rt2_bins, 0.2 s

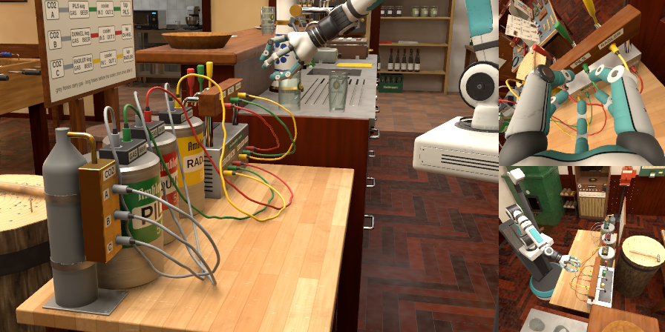R 685 22 363, 76 32 -56, -51 -23 -83, 49, tips 0 -32 147, 31 -10 147, 19 26 147, -19 27 146, -31 -10 147. Base. Camera -279 1492 547, 56 -79 -27, -82 -58 0

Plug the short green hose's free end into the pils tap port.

0 119 124 146 128 128 128 176 128 128 128 128 128 128 128 128 128 128 128 128 128 128 128 128 128 128
